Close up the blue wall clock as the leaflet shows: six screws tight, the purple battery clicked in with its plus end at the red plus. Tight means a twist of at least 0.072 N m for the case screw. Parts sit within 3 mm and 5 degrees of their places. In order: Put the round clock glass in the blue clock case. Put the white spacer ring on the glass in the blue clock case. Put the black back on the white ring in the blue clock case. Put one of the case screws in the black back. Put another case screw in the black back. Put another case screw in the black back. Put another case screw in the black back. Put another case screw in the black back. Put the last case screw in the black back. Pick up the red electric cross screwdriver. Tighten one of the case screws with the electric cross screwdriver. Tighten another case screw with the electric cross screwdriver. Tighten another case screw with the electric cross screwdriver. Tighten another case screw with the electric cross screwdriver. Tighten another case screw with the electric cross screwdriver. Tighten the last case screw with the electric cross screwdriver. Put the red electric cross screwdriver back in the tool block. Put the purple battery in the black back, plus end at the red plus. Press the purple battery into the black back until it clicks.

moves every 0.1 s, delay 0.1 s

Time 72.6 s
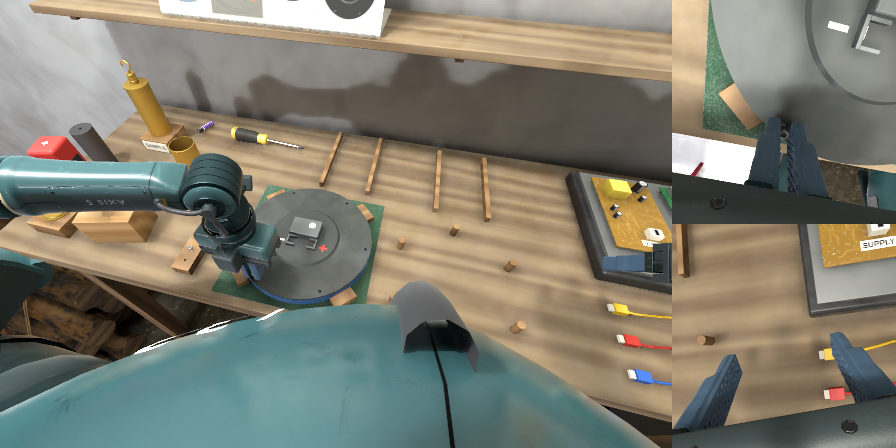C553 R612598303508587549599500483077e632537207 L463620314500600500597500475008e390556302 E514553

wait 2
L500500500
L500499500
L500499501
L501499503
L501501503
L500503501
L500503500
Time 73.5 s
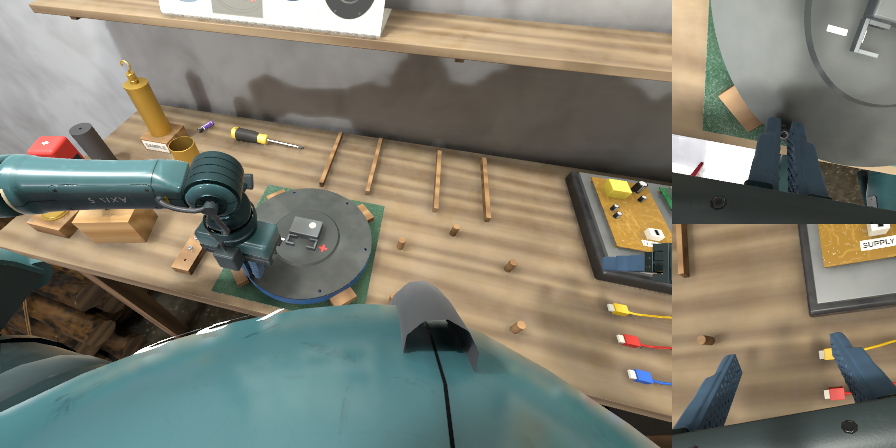C553 R612598303508587549599500483077e632537207 L464620315500600500597500475008e390556302 E514553

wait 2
L500501500
L500499499
hold
L501499498
L501501499
L501503499
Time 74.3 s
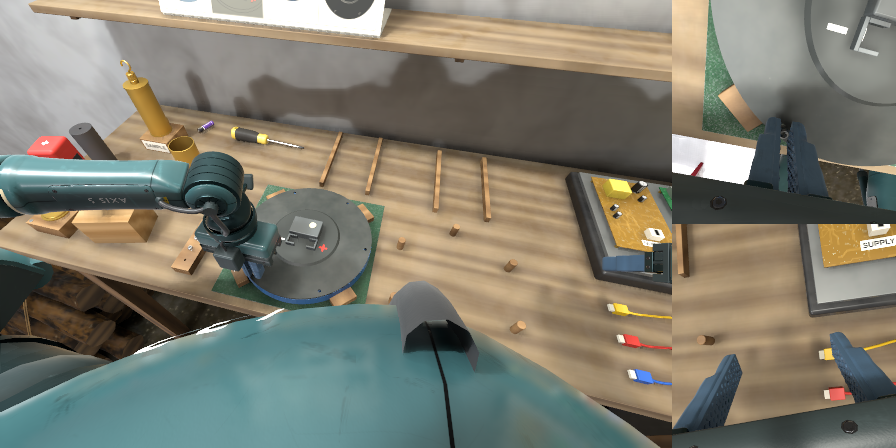C553 R612598303508587549599500483077e632537207 L464620314500600500597500475008e390556302 E514553

L500503500
hold
hold
hold
L500501500
L500503500
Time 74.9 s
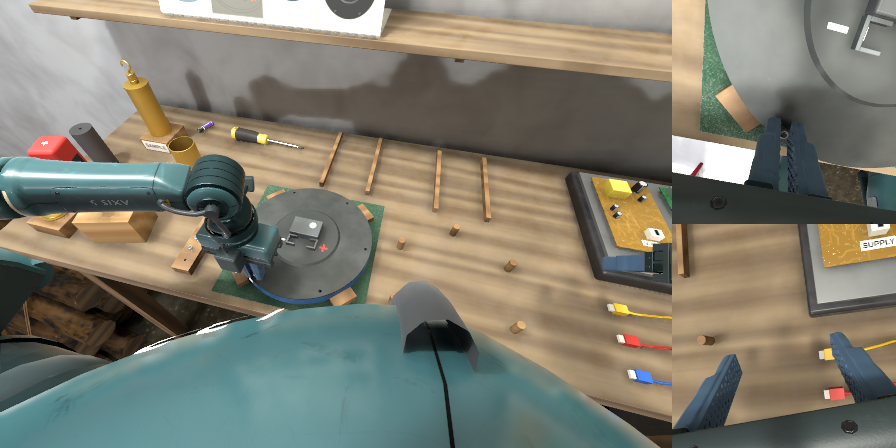C553 R612598303508587549599500483077e632537207 L464621314500600500597500475008e390556302 E514553

L500503500
L500500500
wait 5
L500500500500500500514
hold
hold
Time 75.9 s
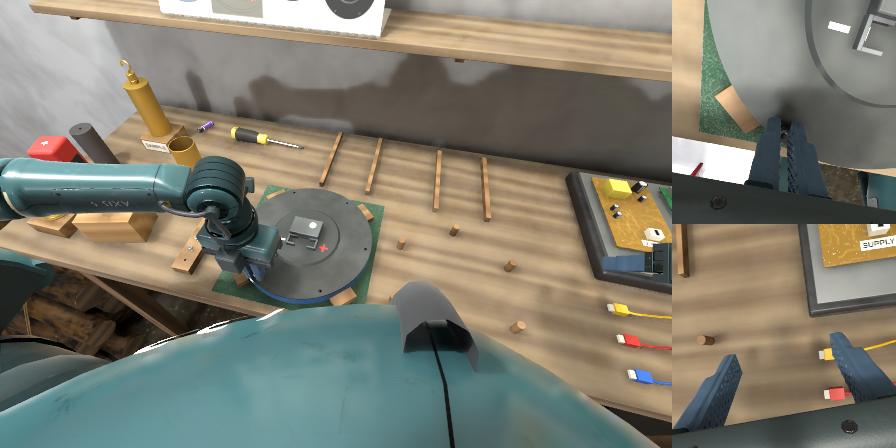C553 R612598303508587549599500483077e632537207 L464621314500600500597500475015e390556302 E514553

hold
hold
L499494501
L496486502
L485486506
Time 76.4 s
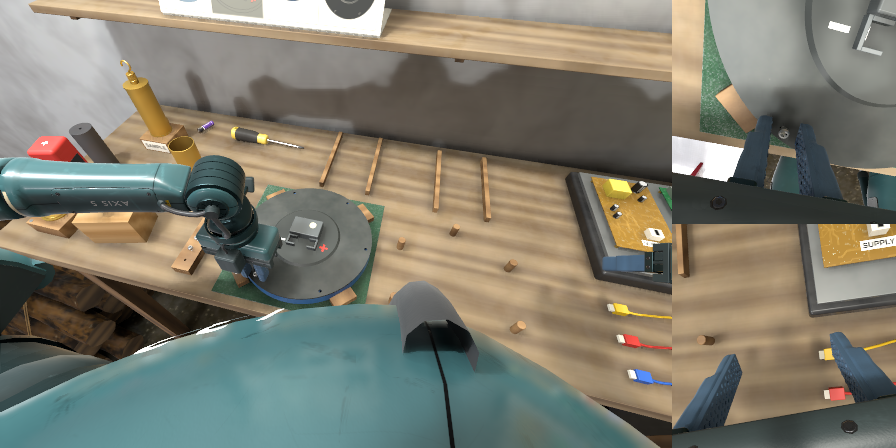C554 R612598303508587549599500483077e632537207 L463620314500600500597500475022e389555302 E514553

L472491512
L464497516
L462499518
L461500518
L461500517
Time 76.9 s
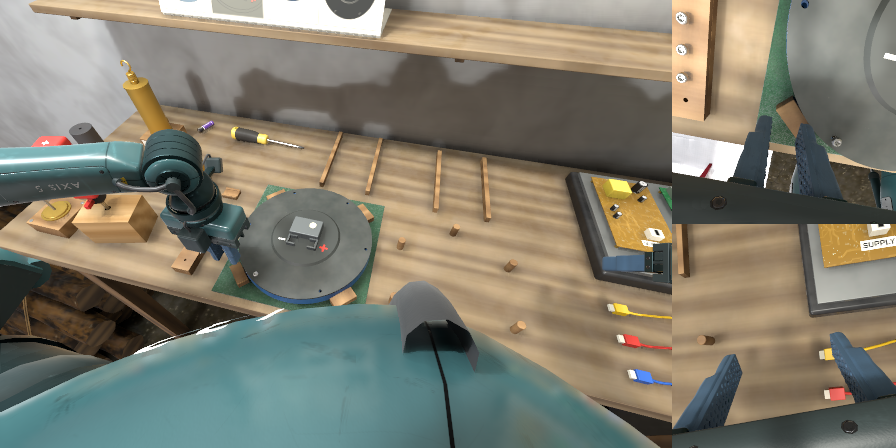C553 R612598303508587549599500483077e632537207 L447616322500600500597500475022e378547290 E514553

L462501516
L465501515
L474505512
L486510507
L494510502
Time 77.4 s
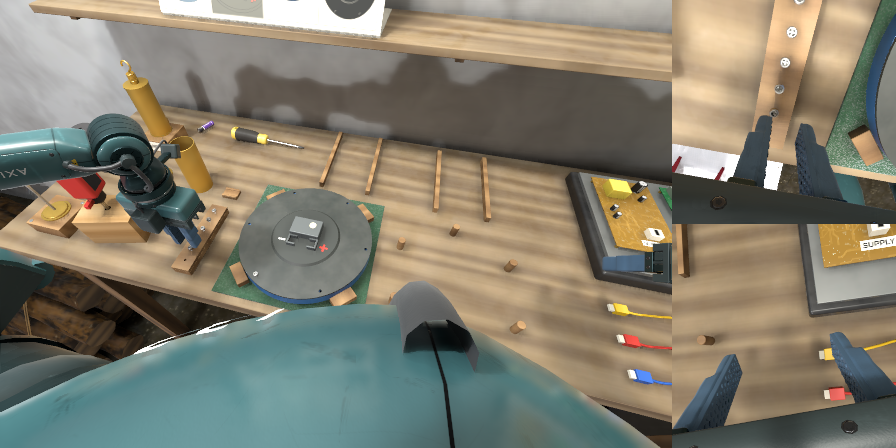C553 R612598303508587549599500483077e632537207 L429618329500600500597500475022e374543282 E514553

hold
hold
L501504501
L501509501
L500510501
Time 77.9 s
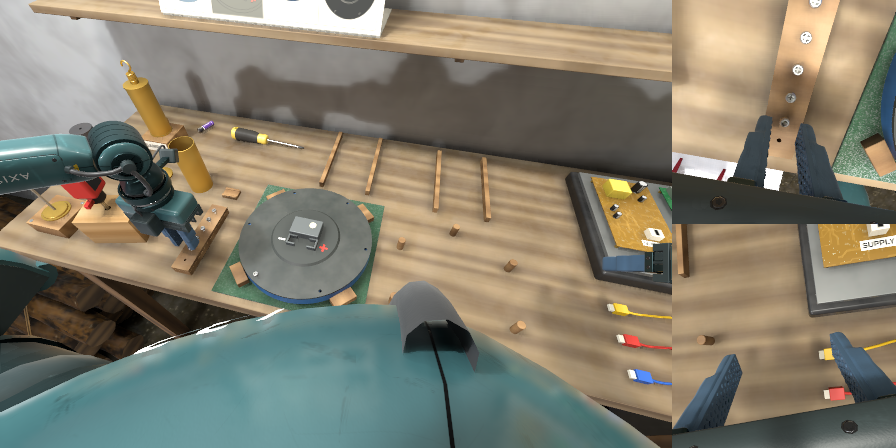C553 R612598303508587549599500483077e632537207 L429621330500600500597500475022e374544283 E514553

L500509500
L500506500
L500502500
hold
L500500500500500501478
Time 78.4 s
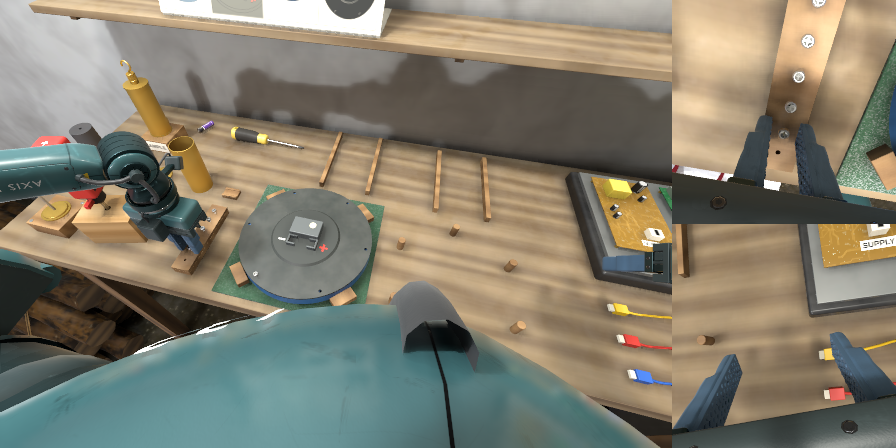C553 R612598303508587549599500483077e632537207 L429624330500600500597500475022e375545283 E514553

hold
hold
hold
hold
hold
L500490500
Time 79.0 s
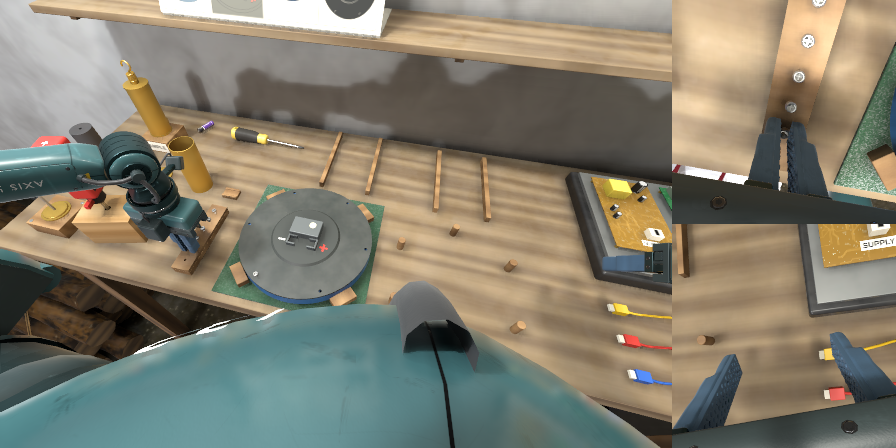C553 R612598303508587549599500483077e632537207 L429624330499600500597501475008e375545284 E514553

L502480501
L512476505
L524478510
L534487515
L540496517e522511535
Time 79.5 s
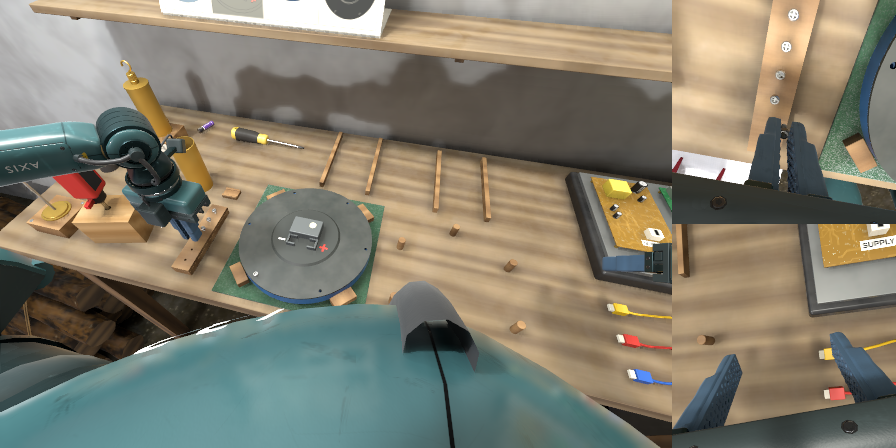C553 R612598303508587549599500483077e632537207 L436614333499600500597501475008e379547290 E514553

L541500517
L538500516
L527505512
L515509507
L506507502
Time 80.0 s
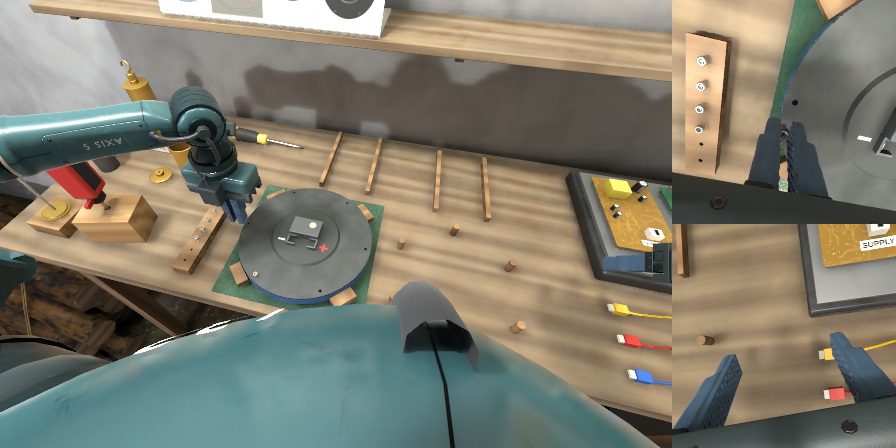C554 R612598303508587549599500483077e632537207 L454615340499600499597501475008e390552304 E514553

hold
hold
L500500500
hold
L500502502
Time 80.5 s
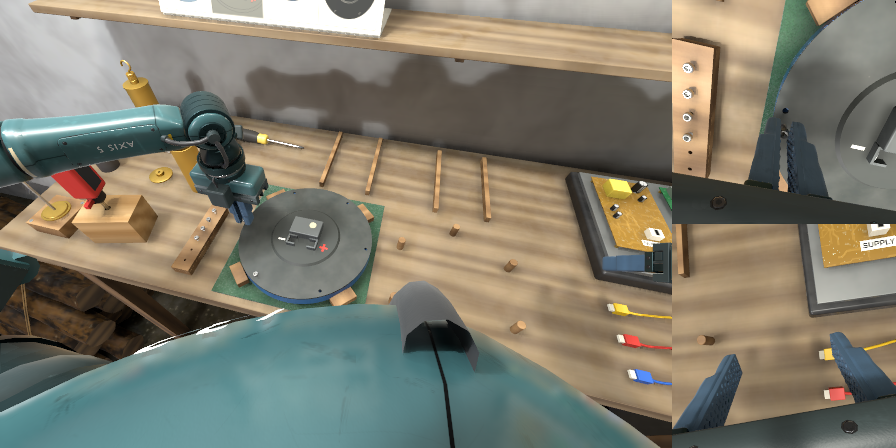C553 R612598303508587549599500483077e632537207 L455616341500600500597500475008e391552304 E514553

L501503504
L501504504
L500503504
L500504503
L501504502
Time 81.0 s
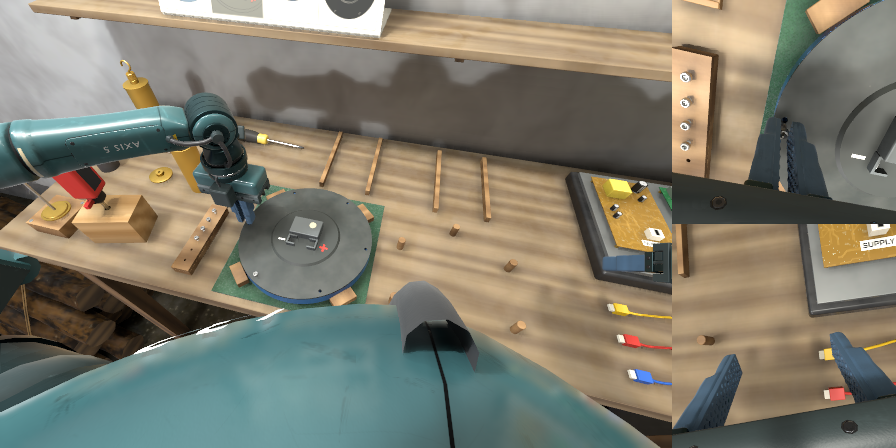C553 R612598303508587549599500483077e632537207 L455618343500600500597500475008e392553305 E514553

L500505501
L500505501
L500506500
L500505500
L500506500
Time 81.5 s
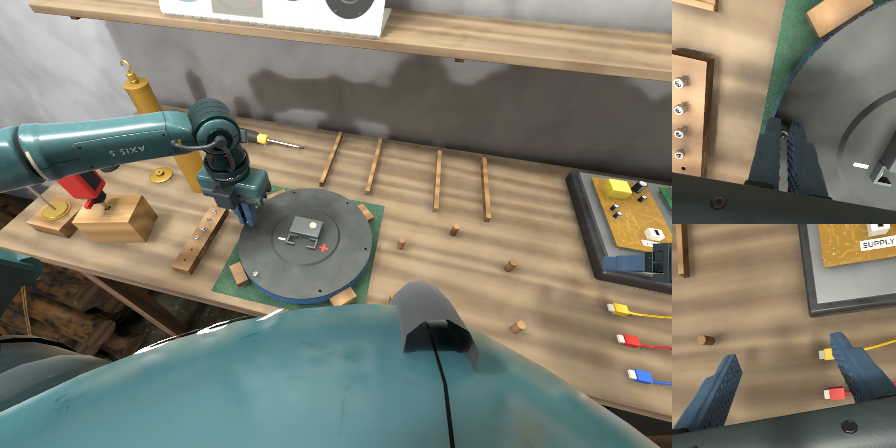C553 R612598303508587549599500483077e632537207 L455621343499600500597500475008e392554305 E514553

L500506501
hold
L500500500
hold
hold
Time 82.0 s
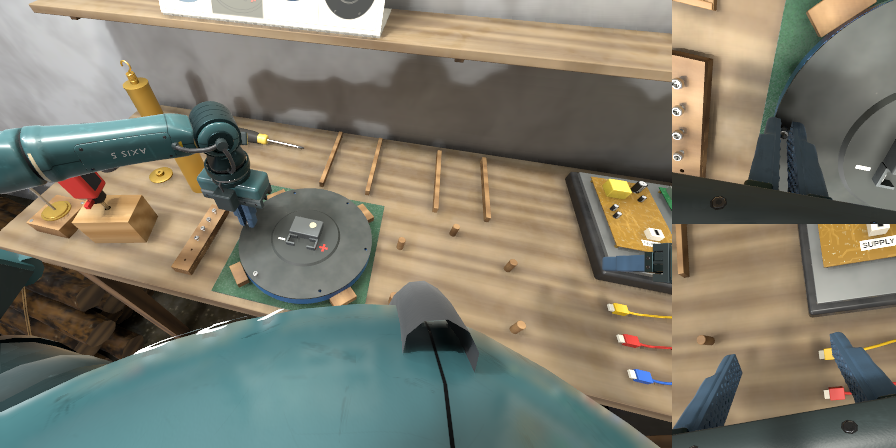C554 R612598303508587549599500483077e632537207 L455621343499600500597500475008e392554305 E514553

hold
hold
hold
L500500501500500500514
hold
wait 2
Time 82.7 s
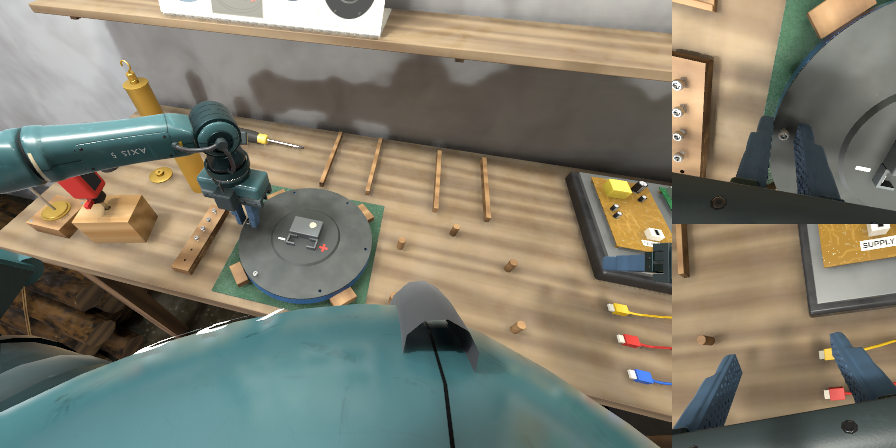C554 R612598303508587549599500483077e632537207 L455621343499600500597500475022e392554305 E514553

hold
L498494499
L495487498
L485487495
L473492492
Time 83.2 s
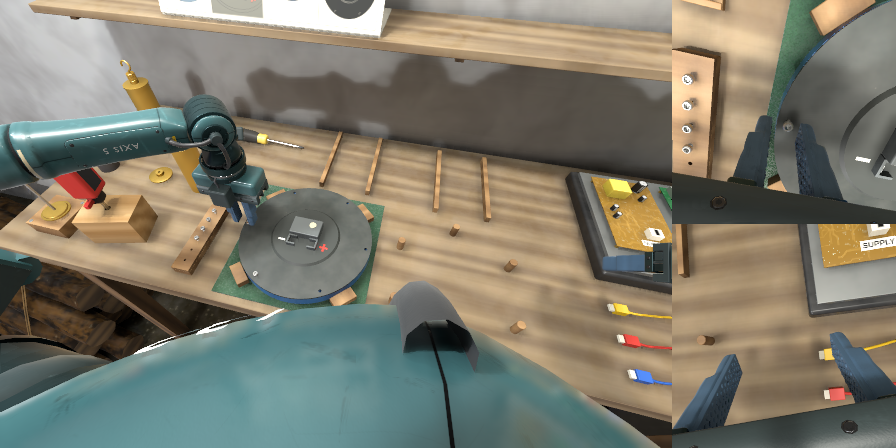C554 R612598303508587549599500483077e632537207 L452617342499600500597501475022e389552303 E514553

L465497489
L462499488
L464501489
L467502490
L478506493
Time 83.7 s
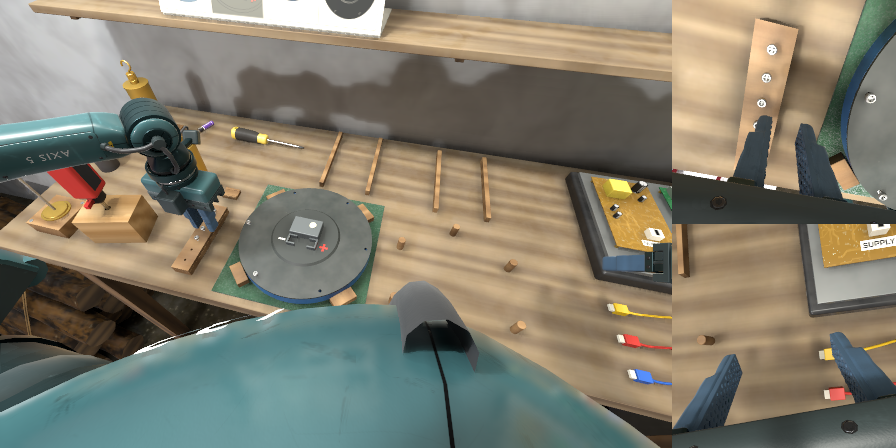C553 R612598303508587549599500483077e632537207 L433617337500600500597501475022e378546289 E514553

L488510496
L495508499
hold
hold
L501505500500500499500
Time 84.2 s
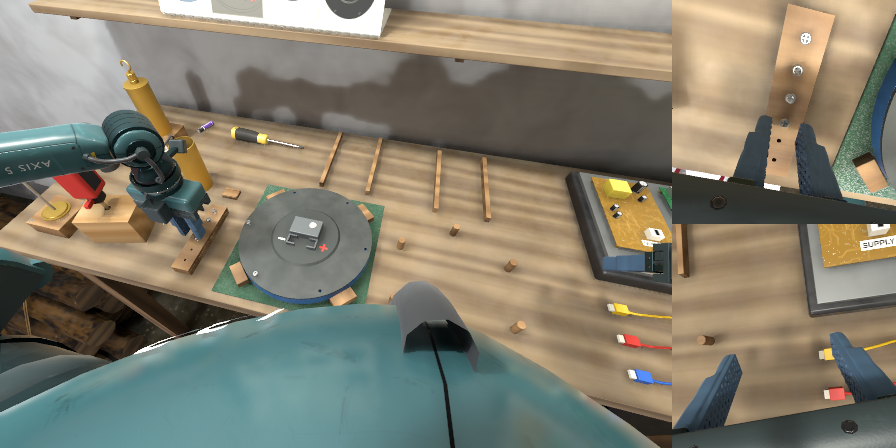C553 R612598303508587549599500483077e632537207 L430619335499600500597501475022e377545287 E514553

L501509500
L500510500
L500509501
L500506501
L500502500
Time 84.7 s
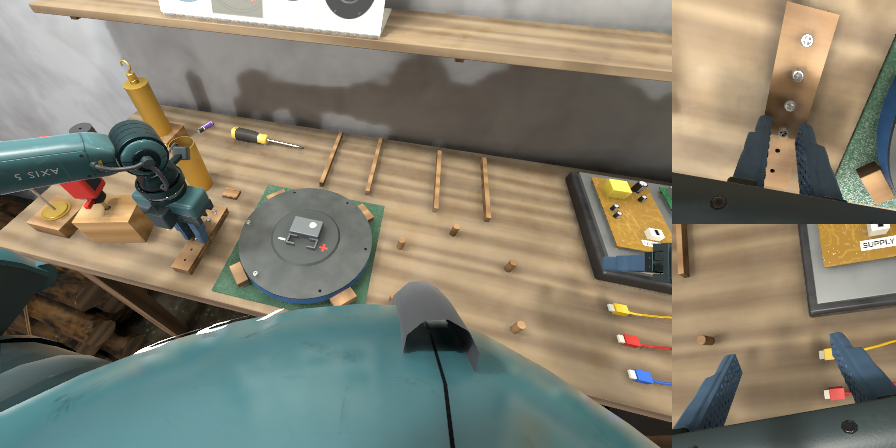C554 R612598303508587549599500483077e632537207 L430624336500600500597500475022e377547287 E514553

hold
L500500499500500500478
L500500500
hold
hold
hold
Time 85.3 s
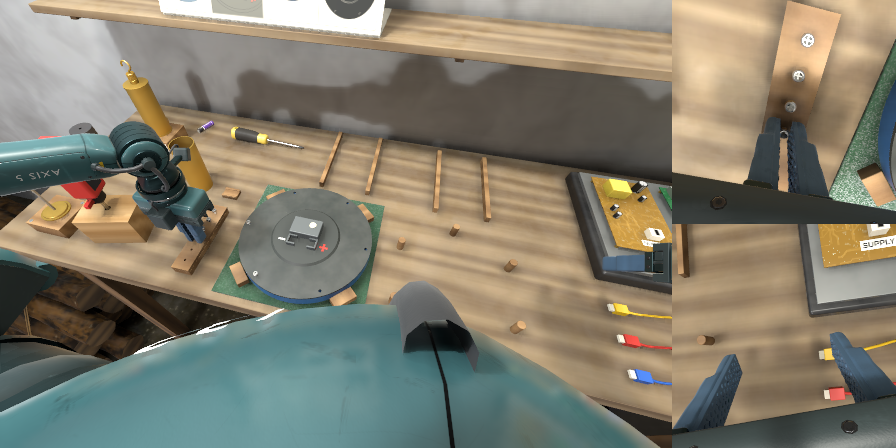C553 R612598303508587549599500483077e632537207 L430624336500600500597500475008e377547287 E514553

hold
L500490500
L502480499
L511476494
L522478489
L533487484
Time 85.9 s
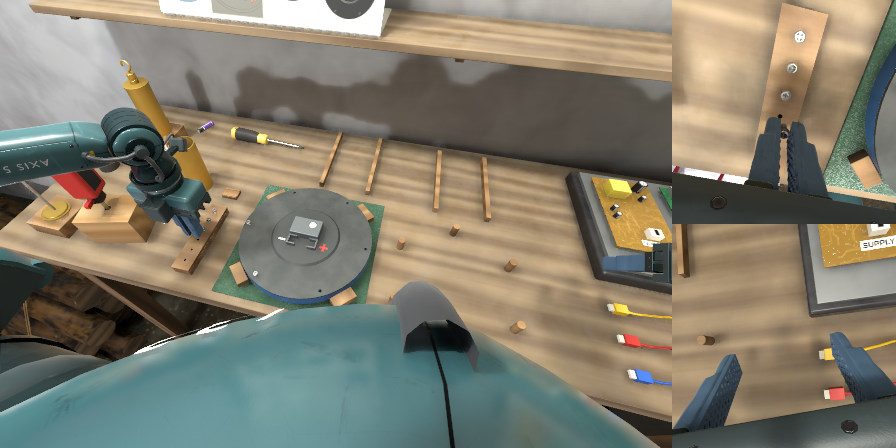C553 R612598303508587549599500483077e632537207 L433616334500600500597500475008e377545287 E514553

L539496480
L542500479e516509523
L542500479
L542499479
L542500479
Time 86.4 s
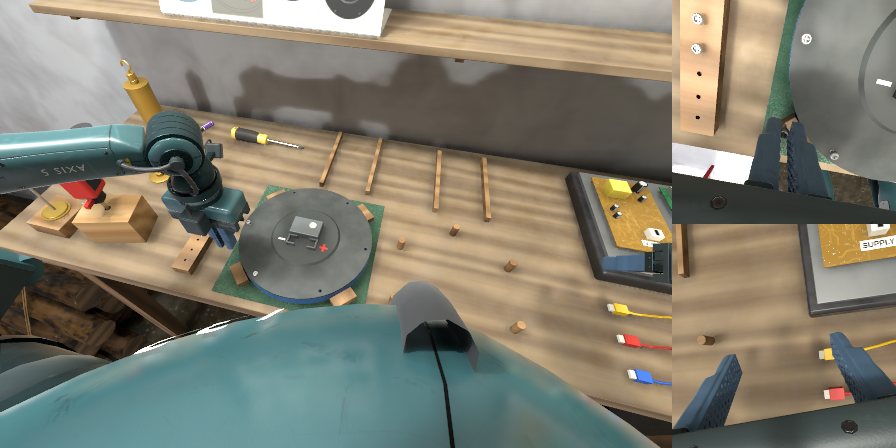C553 R612598303508587549599500483077e632537207 L455614323500600500597500475008e386551299 E514553

L542500479
L541500479
L541500479
L542500480
L540500480
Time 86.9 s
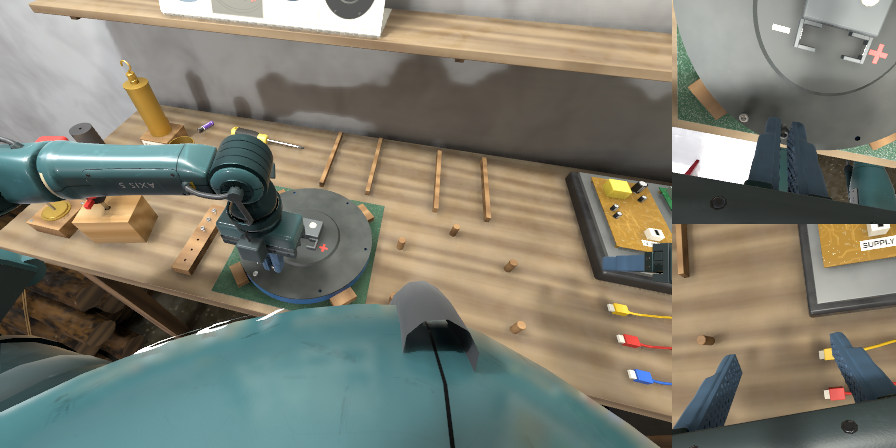C553 R612598303508587549599500483077e632537207 L478614312500600500597500475008e405560313 E514553

L536501482
L525505488
L514509493e516505505
L506507497
hold
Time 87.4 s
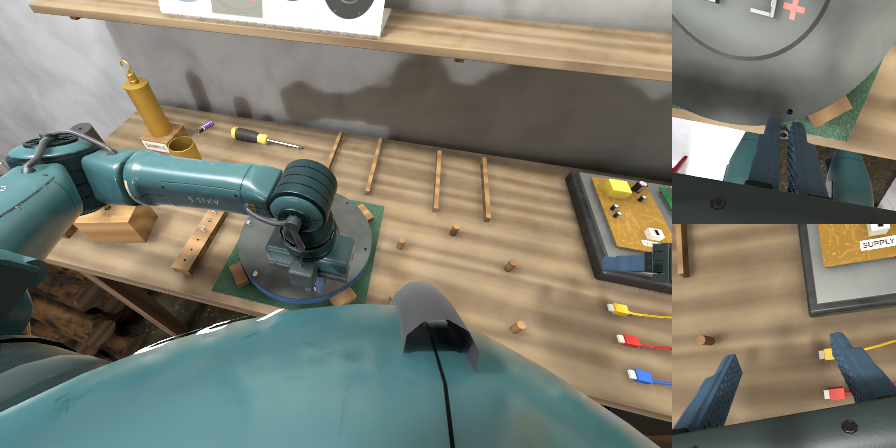C553 R612598303508587549599500483077e632537207 L492616304500600499597500475008e418565318 E514553

L500500500
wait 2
L500501501
L500503503
L501504504
L501504504
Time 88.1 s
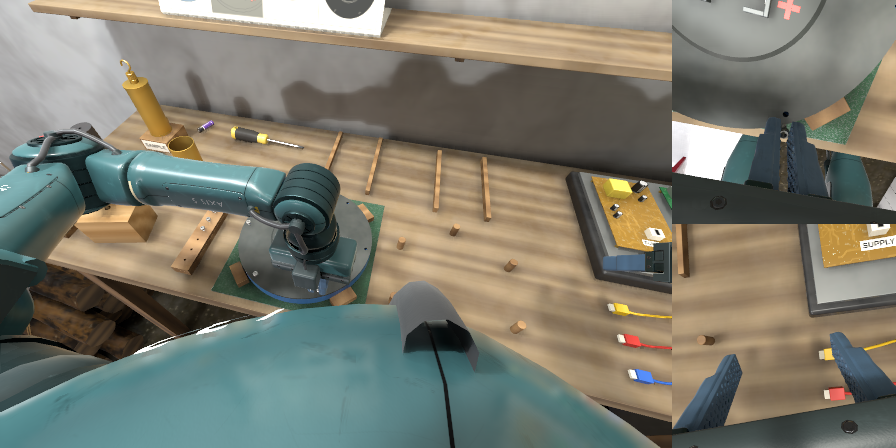C553 R612598303508587549599500483077e632537207 L492617305500600499597499475008e418565318 E514553

L501504502501501500500
L500504501
L500504500500500500500
L500505501
L500505500
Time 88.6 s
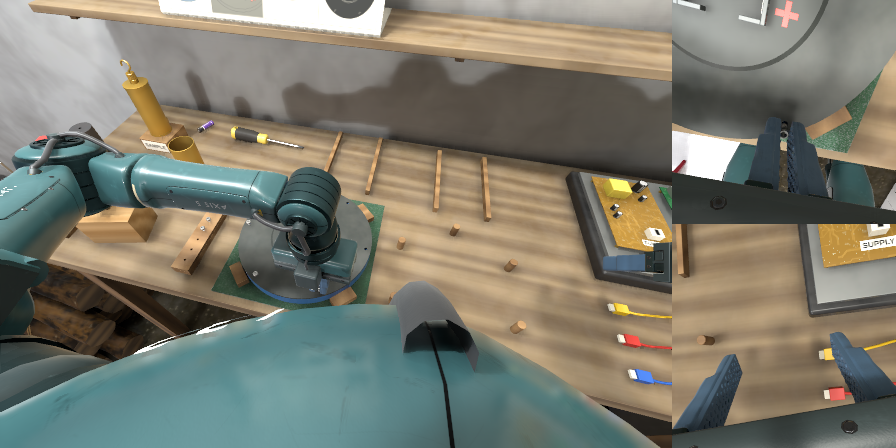C553 R612598303508587549599500483077e632537207 L493619306500600500597500475008e418566317 E514553

L500505500
L500506500
L500500500
hold
hold
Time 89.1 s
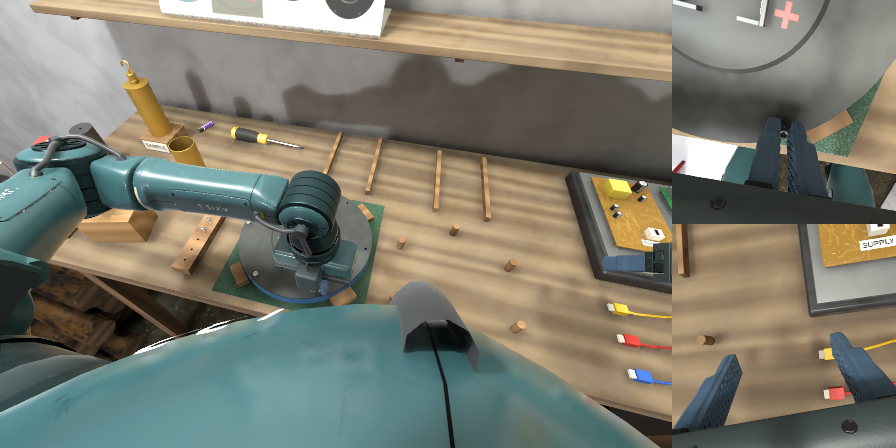C554 R612598303508587549599500483077e632537207 L493620306500600500597500475008e418566317 E514553

hold
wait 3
L500499499
hold
L500501499
L500503499
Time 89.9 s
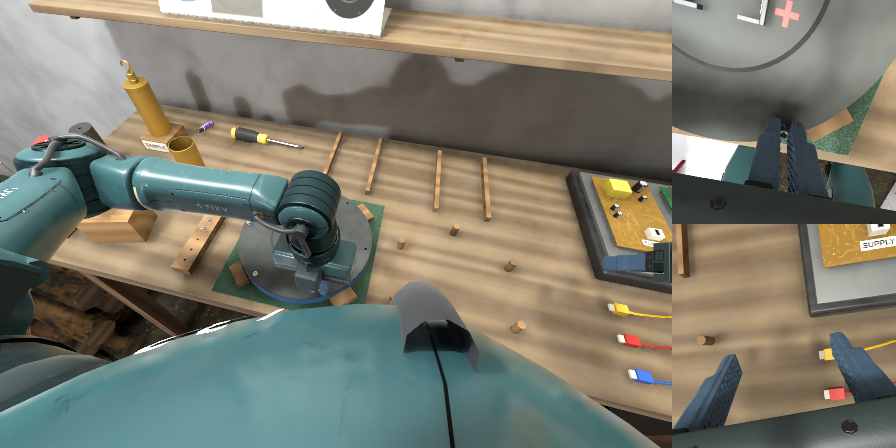C553 R612598303508587549599500483077e632537207 L493620306500600500597500475008e418566317 E514553

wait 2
L500501499
L500499500
L500499501
L500499502
L500501502
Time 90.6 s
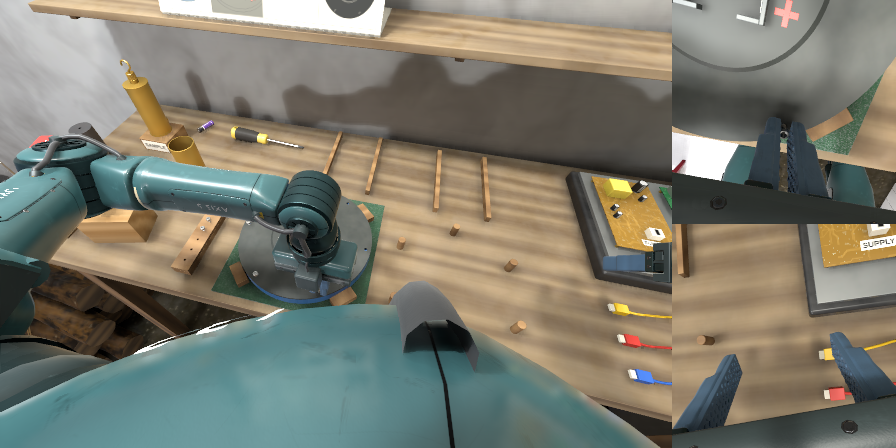C553 R612598303508587549599500483077e632537207 L493620306500600500597500475008e418566317 E514553

L500503501
L500503501
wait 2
L500501501
L500499500
hold
L501499499
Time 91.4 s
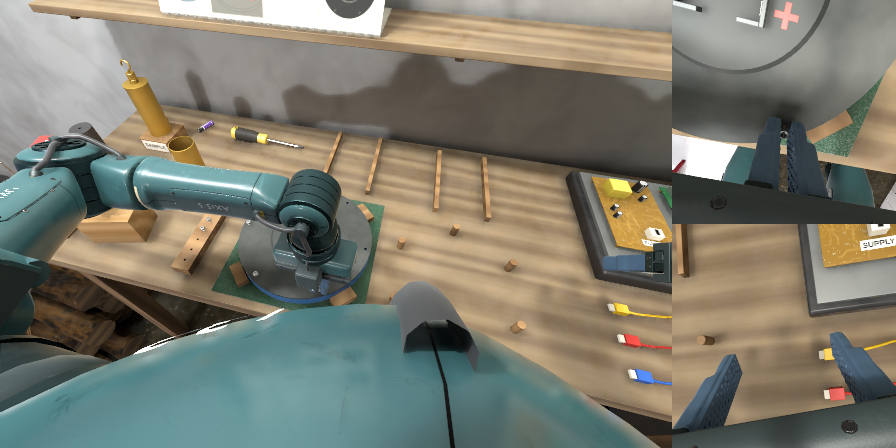C554 R612598303508587549599500483077e632537207 L493620306500600500597500475008e418566317 E514553

L501501499
L501503499
hold
hold
hold
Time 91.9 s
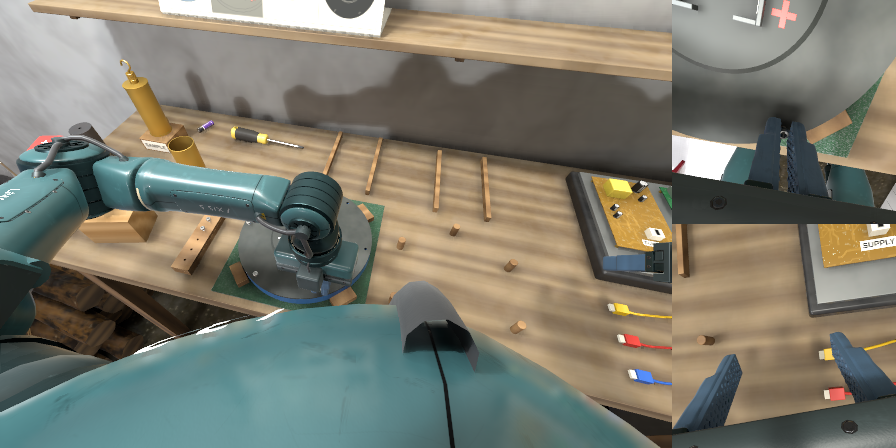C554 R612598303508587549599500483077e632537207 L493621306500600500597500475008e419567317 E514553

L500501499
L500503499
L500504499
hold
hold
L500500500500500500500
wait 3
L500500500500500500514
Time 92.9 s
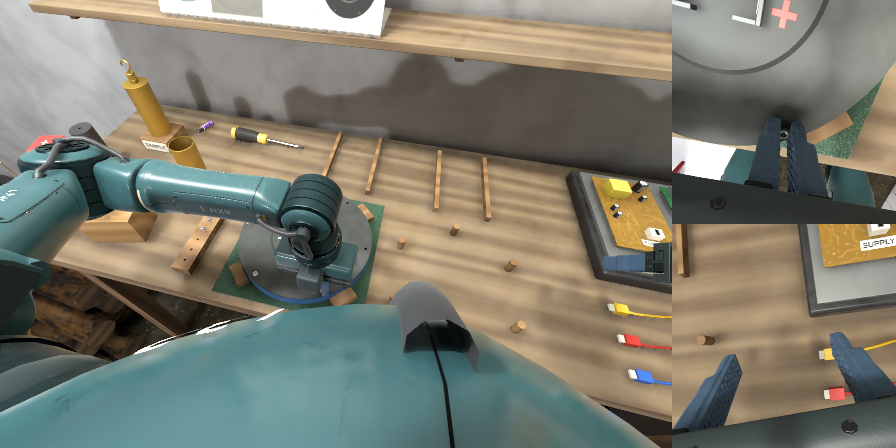C553 R612598303508587549599500483077e632537207 L493621306500600500597500475008e419567317 E514553

hold
hold
hold
L499497500
L497490501
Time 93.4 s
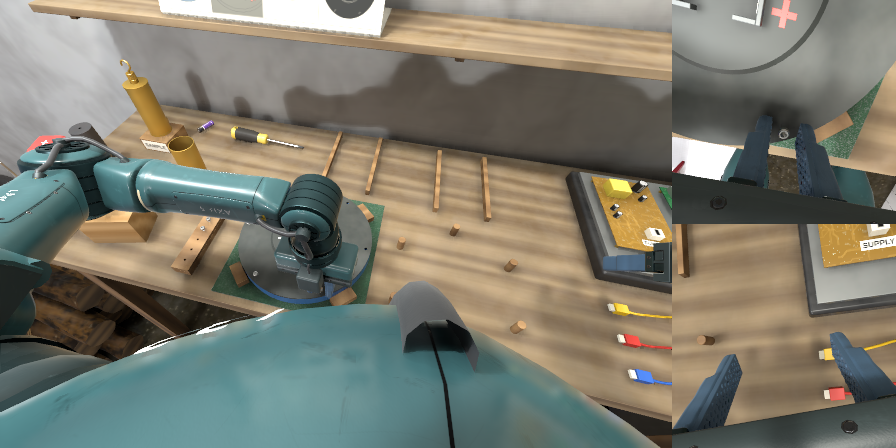C554 R612598303508587549599500483077e632537207 L493621306500600500597500475022e418567317 E514553

L490486506
L478488513
L467494518
L462498521499500500500
L461499523
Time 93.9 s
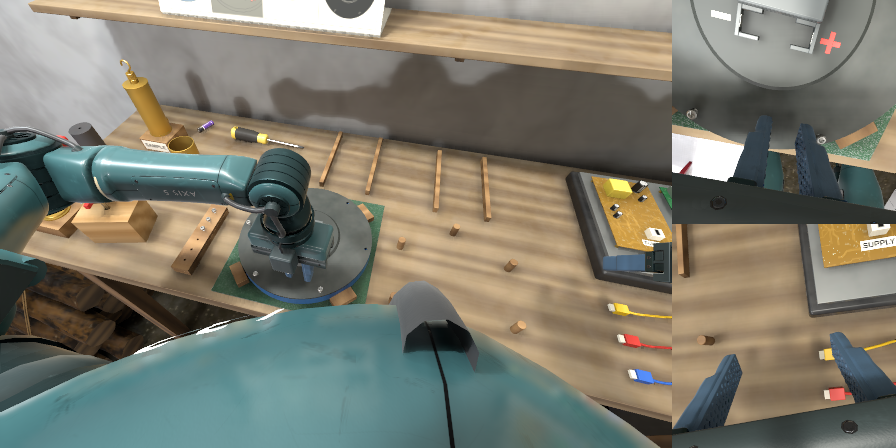C553 R612598303508587549599500483077e632537207 L480616314501600500597500475022e404560313 E514553

L461500522
L460500522
L461501522
L460501523
L460500523
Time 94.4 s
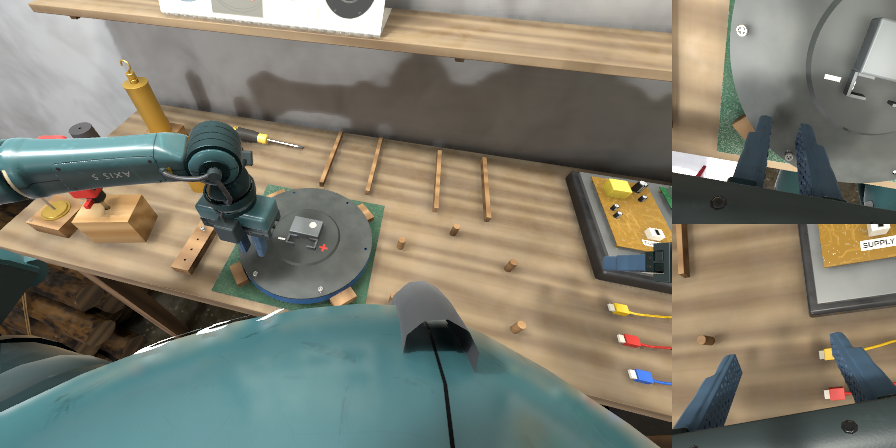C553 R612598303508587549599500483077e632537207 L458616326500600500597499475022e388553301 E514553

L461500523
L461500523
L462500522
L464500521
L470503518
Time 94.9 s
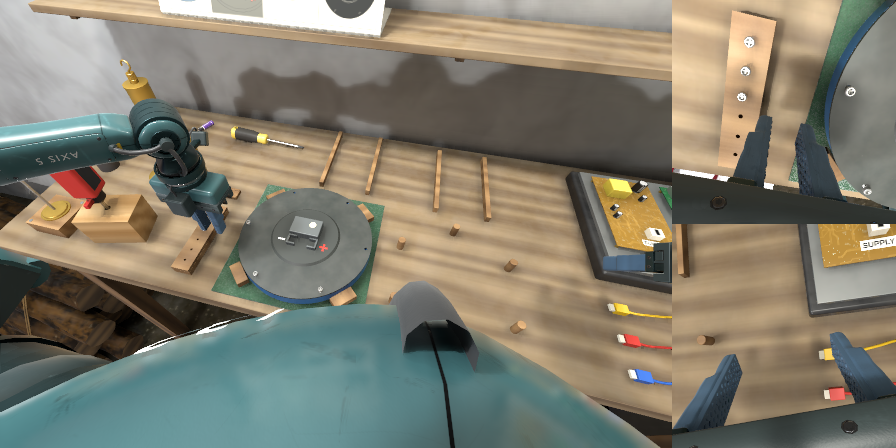C553 R612598303508587549599500483077e632537207 L437616338500600500597500475022e380548291 E514553

L481509511
L490511505
hold
hold
hold
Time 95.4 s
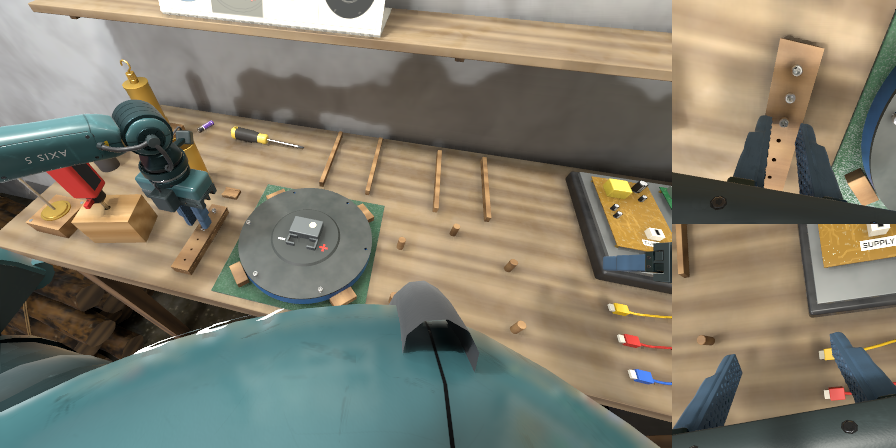C553 R612598303508587549599500483077e632537207 L432619341500600500597500475022e379548290 E514553

hold
L500505501
L500510501
L500511500
L500509500
L500506500
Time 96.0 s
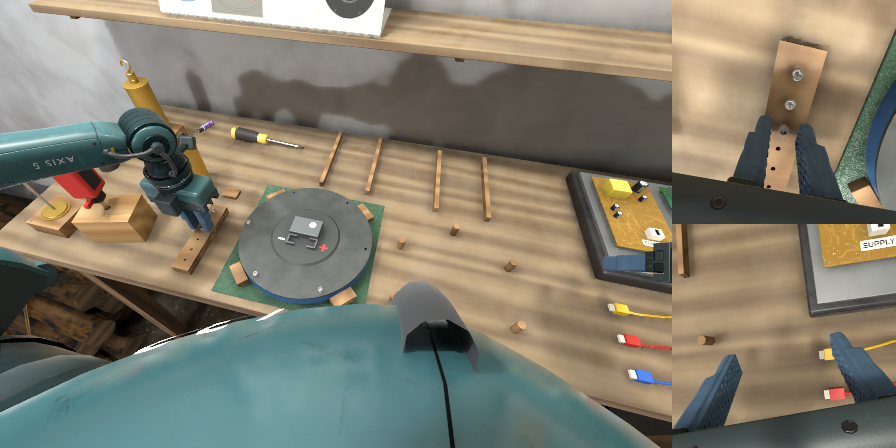C553 R612598303508587549599500483077e632537207 L432623341500600500597500475022e380549291 E514553

hold
hold
L500499500500500500478
hold
hold
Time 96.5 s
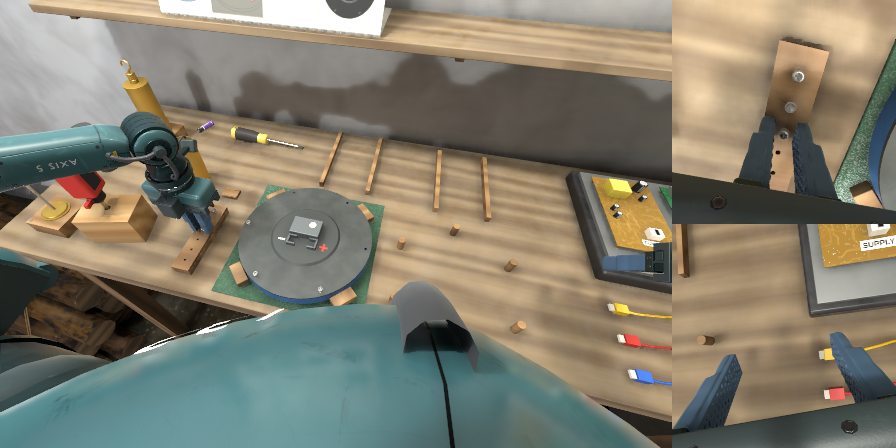C553 R612598303508587549599500483077e632537207 L432624341500600500597500475009e380549291 E514553

hold
hold
hold
L500490500
L502480501e499493500
L512476506e504495508
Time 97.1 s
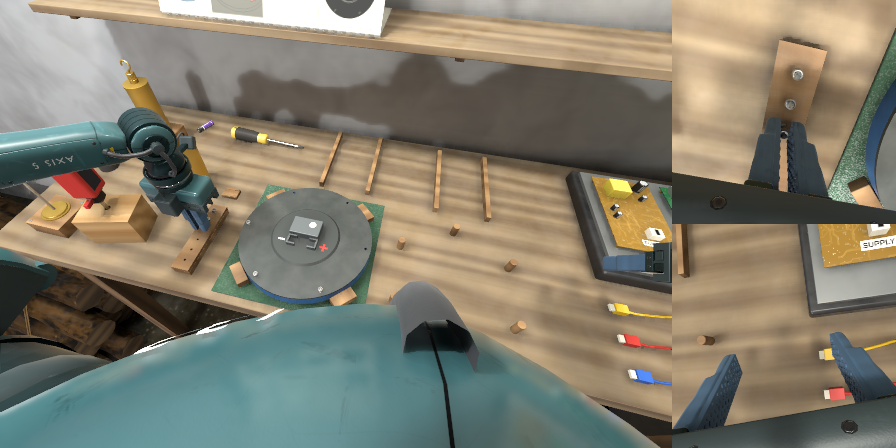C554 R612598303508587549599500483077e632537207 L432620342500600500597500475008e379548291 E514553

L523479511e512499519
L534487516500500501500e521507528
L540495519
L542500520
L542500521
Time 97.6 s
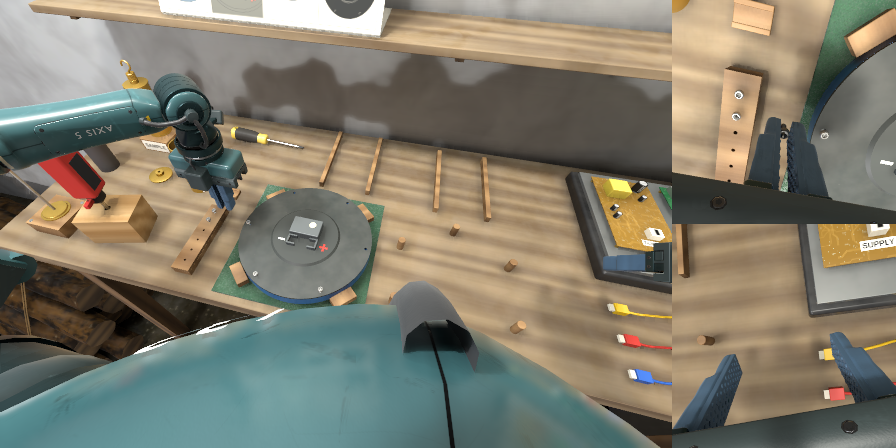C553 R612598303508587549599500483077e632537207 L450614350500600500597500475008e391551305 E514553

L543500520
L543500520
L541500519
L537501518
L526505512
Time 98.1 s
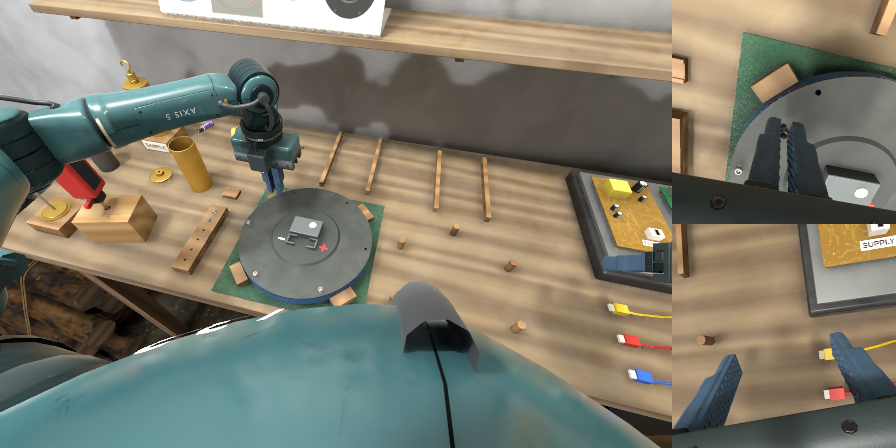C554 R612598303508587549599500483077e632537207 L472614360500600499597500475008e411555318 E514553

L515509507
L506507503
hold
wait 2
L500501500
L500502502
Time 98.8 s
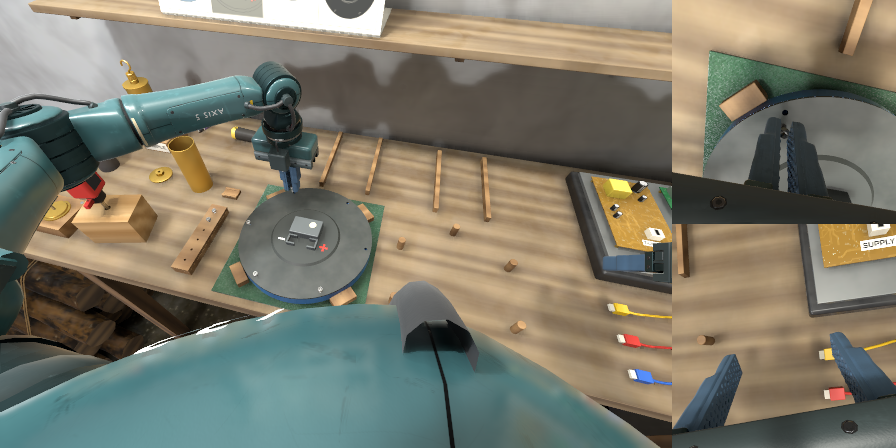C553 R612598303508587549599500483077e632537207 L476616362500600500597500475008e415557319 E514553

L500503503
L501504504
L501504503
L500504502
L500505501
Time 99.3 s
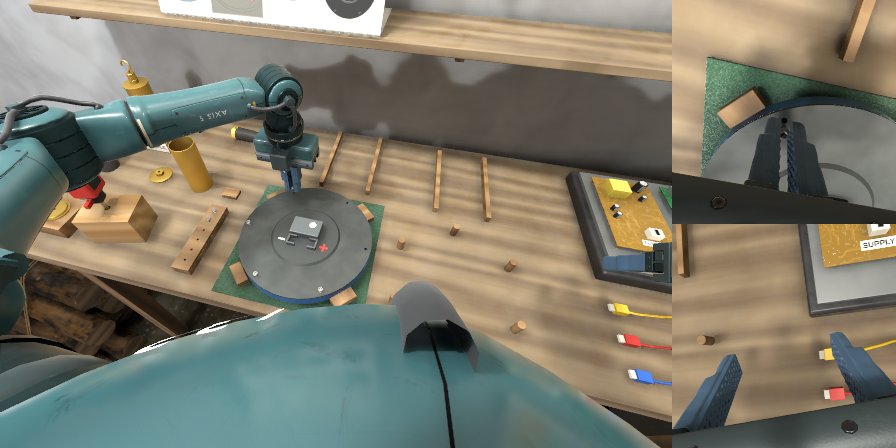C554 R612598303508587549599500483077e632537207 L477618364500600500597500475008e416557320 E514553

L500505500
L500505500
L500505500
L500505500
L500505499
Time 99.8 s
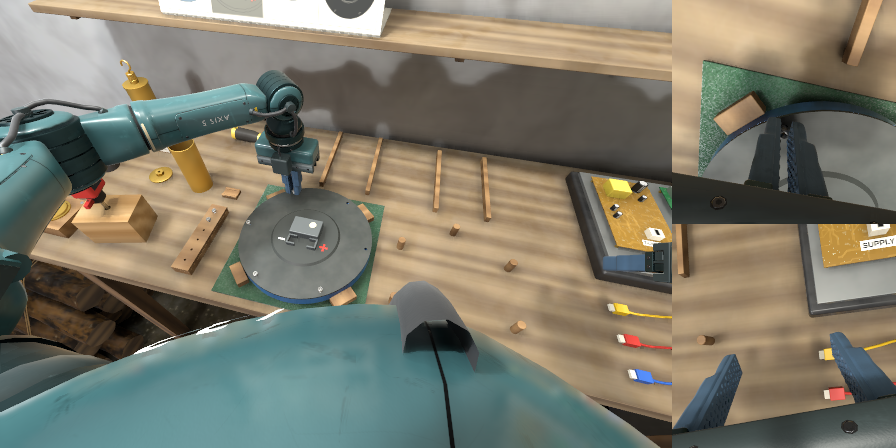C553 R612598303508587549599500483077e632537207 L477621364499600500597501475008e417558320 E514553

L500504499
hold
hold
L500500500500500500500
hold
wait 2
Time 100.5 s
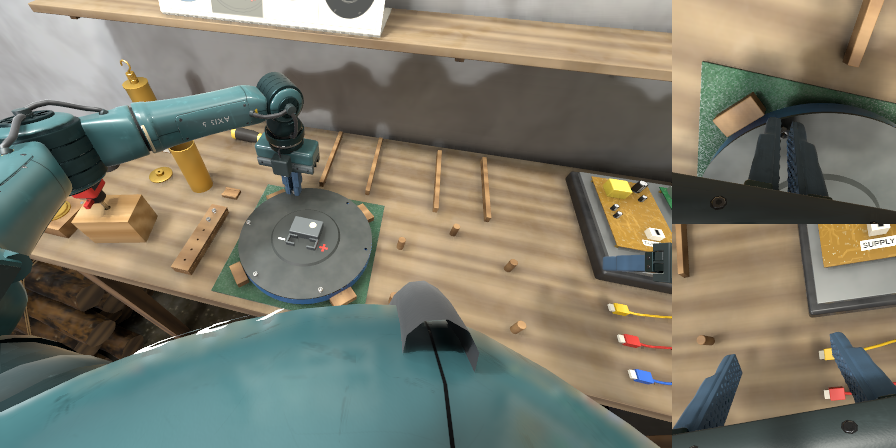C553 R612598303508587549599500483077e632537207 L477621364500600500597500475008e416558320 E514553

L500500500500500500514
hold
hold
hold
L499497500
L496490498
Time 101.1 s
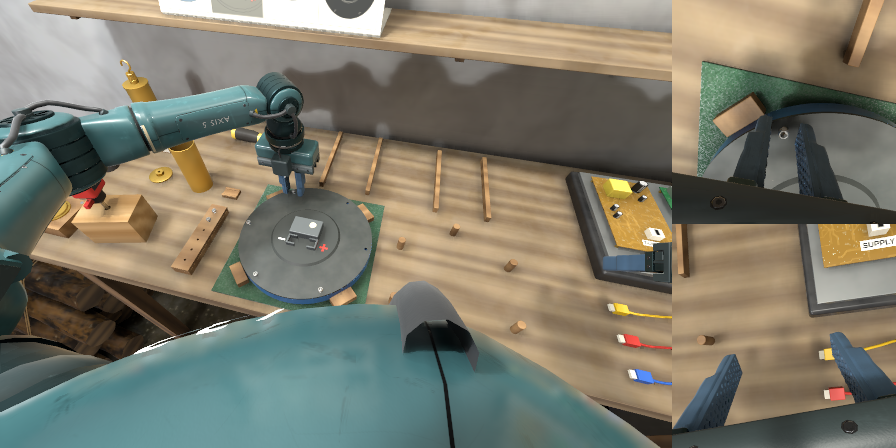C553 R612598303508587549599500483077e632537207 L477621364500600500597500475022e416558320 E514553

L487486494
L471489489
L459495485499500500500
L455498482
L454500481
